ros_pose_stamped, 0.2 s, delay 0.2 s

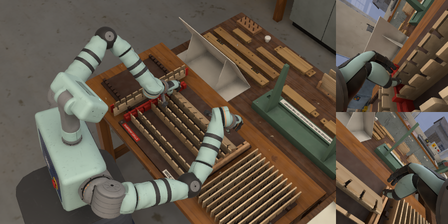R 670 -75 115, -1 0 -100, 99 17 -1, 20, tips 13 23 104, 18 55 105, 3 56 105. L 573 265 60, 20 25 -95, -95 -18 -24, 23, tips 13 -22 104, 18 -57 106, 3 -57 105. Base. Camera -51 -904 1585, 28 55 -78, 89 -46 0
right_pose: {position: {x: 0.6704, y: -0.0749, z: 0.1153}, orientation: {x: -0.643, y: -0.765, z: 0.001, w: 0.004}}
right_gripper: {position: 0.0202}
right_thumb: {thumb_x: 0.0127, thumb_y: 0.0229, thumb_z: 0.1042}
right_index: {index_x: 0.0182, index_y: 0.0554, index_z: 0.1052}
right_middle: {middle_x: 0.0035, middle_y: 0.0560, middle_z: 0.1049}
left_pose: {position: {x: 0.5728, y: 0.2653, z: 0.0602}, orientation: {x: -0.769, y: 0.619, z: 0.002, w: 0.161}}
left_gripper: {position: 0.0226}
left_thumb: {thumb_x: 0.0126, thumb_y: -0.0218, thumb_z: 0.1045}
left_index: {index_x: 0.0177, index_y: -0.0568, index_z: 0.1057}
left_middle: {middle_x: 0.0035, middle_y: -0.0572, middle_z: 0.1051}
base: {forward: 0.0000, left: 0.0000, turn_left: 0.000}

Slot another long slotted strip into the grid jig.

right_pose: {position: {x: 0.6703, y: -0.0750, z: 0.1148}, orientation: {x: -0.643, y: -0.766, z: 0.001, w: 0.003}}
right_gripper: {position: 0.0205}
right_thumb: {thumb_x: 0.0127, thumb_y: 0.0227, thumb_z: 0.1042}
left_pose: {position: {x: 0.5726, y: 0.2652, z: 0.0601}, orientation: {x: -0.769, y: 0.619, z: 0.003, w: 0.161}}
left_gripper: {position: 0.0121}
left_thumb: {thumb_x: 0.0126, thumb_y: -0.0270, thumb_z: 0.1045}
left_index: {index_x: 0.0177, index_y: -0.0499, index_z: 0.1057}
left_middle: {middle_x: 0.0035, middle_y: -0.0522, middle_z: 0.1051}
base: {forward: 0.0001, left: -0.0001, turn_left: 0.000}
